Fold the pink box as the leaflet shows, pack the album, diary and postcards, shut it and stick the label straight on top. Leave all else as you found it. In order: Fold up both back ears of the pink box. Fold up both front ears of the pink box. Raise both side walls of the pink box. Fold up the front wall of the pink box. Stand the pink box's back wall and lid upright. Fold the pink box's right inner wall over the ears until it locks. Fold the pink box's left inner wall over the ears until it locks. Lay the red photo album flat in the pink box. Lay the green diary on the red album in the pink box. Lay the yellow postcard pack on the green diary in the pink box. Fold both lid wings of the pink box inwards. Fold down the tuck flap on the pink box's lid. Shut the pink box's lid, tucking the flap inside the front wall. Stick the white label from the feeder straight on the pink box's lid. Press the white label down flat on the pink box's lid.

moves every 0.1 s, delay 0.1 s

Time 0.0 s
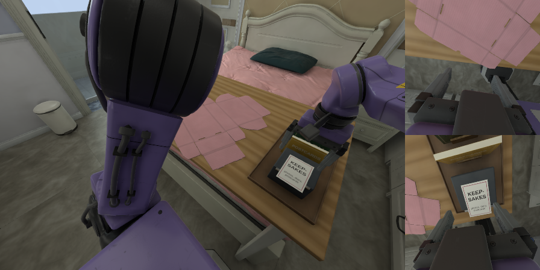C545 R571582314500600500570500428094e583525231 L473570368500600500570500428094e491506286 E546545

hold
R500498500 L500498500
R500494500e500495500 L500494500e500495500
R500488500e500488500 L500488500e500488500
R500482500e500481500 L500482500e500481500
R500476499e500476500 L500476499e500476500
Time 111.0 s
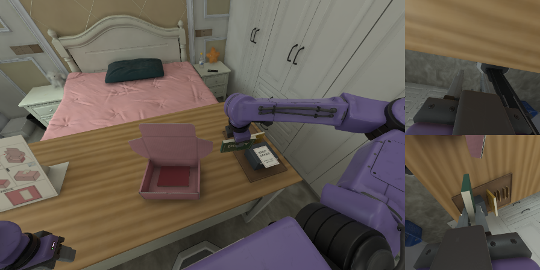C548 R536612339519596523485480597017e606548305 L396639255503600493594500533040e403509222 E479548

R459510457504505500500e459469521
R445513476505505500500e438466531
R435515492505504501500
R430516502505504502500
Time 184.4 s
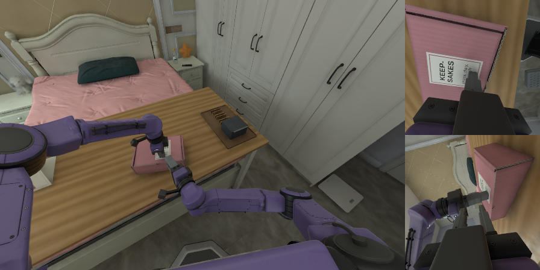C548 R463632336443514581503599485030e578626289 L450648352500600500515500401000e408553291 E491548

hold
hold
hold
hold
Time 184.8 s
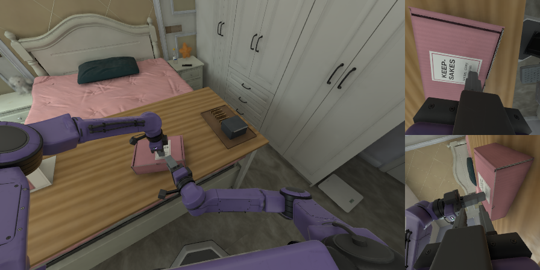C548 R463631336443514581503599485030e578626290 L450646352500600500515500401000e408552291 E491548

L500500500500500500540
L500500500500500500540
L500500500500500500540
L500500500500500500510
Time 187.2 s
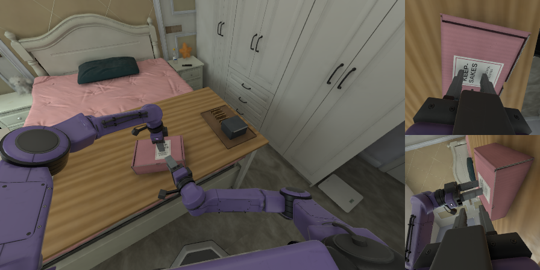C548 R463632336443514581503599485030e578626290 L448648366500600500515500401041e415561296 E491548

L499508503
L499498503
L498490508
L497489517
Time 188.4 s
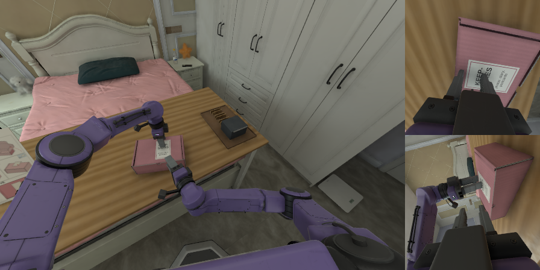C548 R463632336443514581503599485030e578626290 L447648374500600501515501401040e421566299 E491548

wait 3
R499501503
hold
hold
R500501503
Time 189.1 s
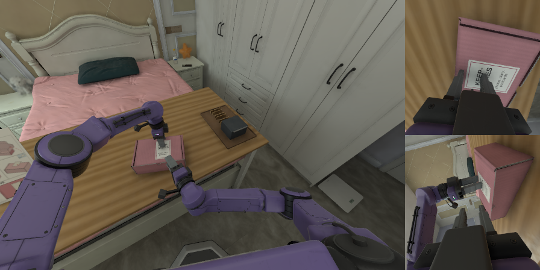C548 R463632337443514581503599485030e578626290 L447648374500600501515501401040e421566299 E491548

hold
hold
hold
R507492490500500500520e507503493 L496486500
R514484480 L490469498499500500520
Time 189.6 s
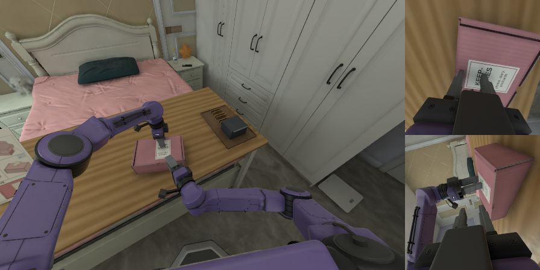C548 R463632337443514581503599485036e579626290 L447648374500600501515501401040e421566299 E491548

R515484479 L476458493
L463460486e464473484
L451468481e457478479
L445474481
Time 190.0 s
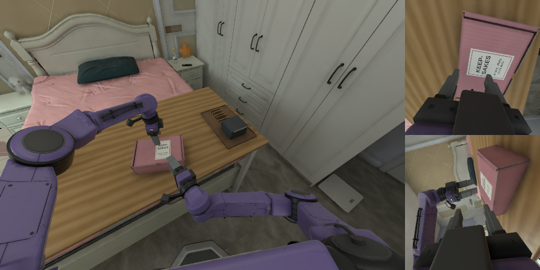C548 R467627331443514581503599485050e582626287 L439637371500600501515501401060e411557294 E491548

L443476482
L447477483
L463483487
R501499499 L480490491
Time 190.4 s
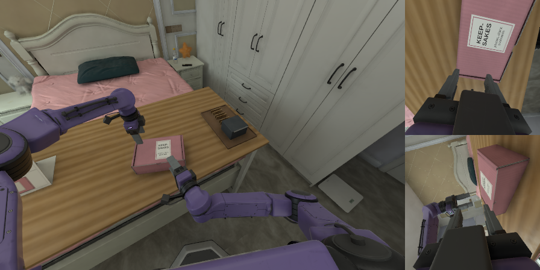C548 R467627330443514581503599485050e583626287 L421628365500600501515501401060e399551286 E491548

hold
hold
hold
hold
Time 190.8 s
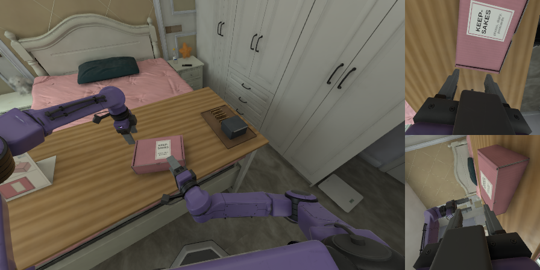C548 R467627330443514581503599485050e582626287 L418627364500600500515500401060e398551285 E491548

L500500500
hold
R500499498
hold
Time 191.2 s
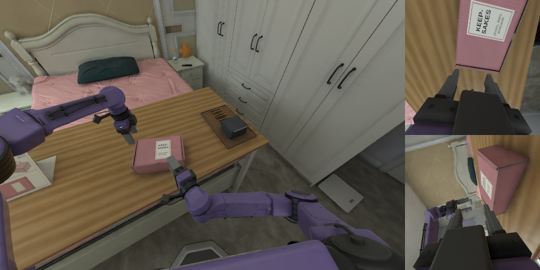C548 R467627330443514581503599485050e582626287 L418627364500600500515500401060e398551285 E491548

hold
R500500498
hold
hold
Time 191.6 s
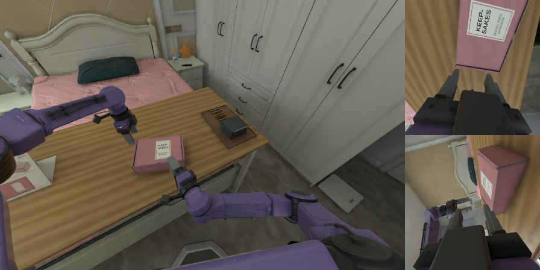C548 R467627330443514581503599485050e582627287 L418627364500600500515500401060e398551285 E491548

hold
hold
hold
hold
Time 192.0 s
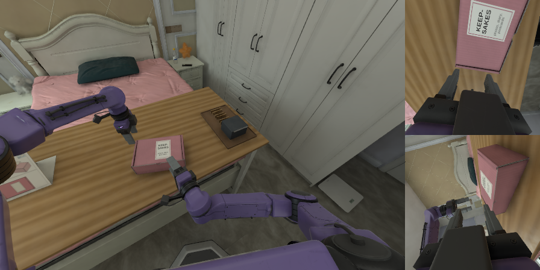C548 R467627330443514581503599485050e582627287 L418627364500600500515500401060e398551285 E491548

hold
hold
hold
hold
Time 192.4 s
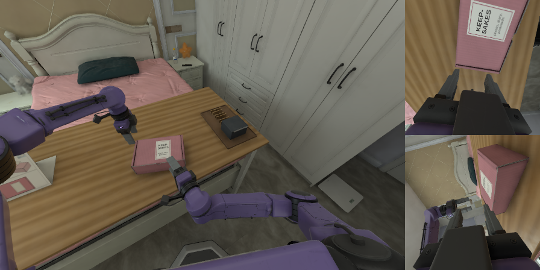C548 R467627330443514581503599485050e582627287 L418627364500600500515500401060e398551285 E491548

done
